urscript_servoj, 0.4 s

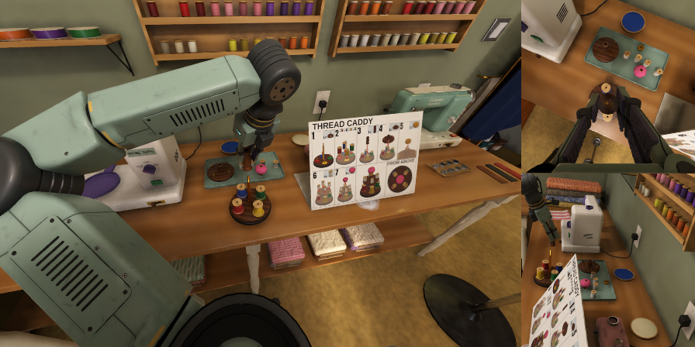R joints -50 114 61 123 79 103 -98, 633 -81 234, 40 14 -91, 35 -94 1, 26. Torso joints 562. Base. Camera 236 -20 537, 71 -18 -68, -25 -97 0
servoj([-0.8778, 1.9812, 1.0640, 2.1457, 1.3870, 1.7941, -1.7046])
rq_move(199)
set_torso([0.562])
set_base([0.000, 0.000, 0.0000])

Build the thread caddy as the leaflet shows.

servoj([-0.8786, 1.9653, 1.0937, 2.1905, 1.3989, 1.7815, -1.7542])
rq_move(255)
